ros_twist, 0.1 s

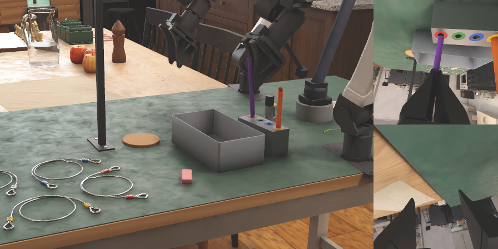R 303 -296 108, 63 5 -78, 0 100 6, 75. L 239 121 137, 71 9 -70, -7 100 5, 10. Camera 858 1437 505, -31 -90 -31, -95 32 2

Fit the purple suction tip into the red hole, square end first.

right_twist: {linear: {x: 0.000, y: 0.000, z: 0.000}, angular: {x: 0.00, y: 0.00, z: 0.00}}
right_gripper: {position: 0.075}
left_twist: {linear: {x: -0.002, y: 0.001, z: -0.014}, angular: {x: 0.00, y: 0.00, z: 0.00}}
left_gripper: {position: 0.005}
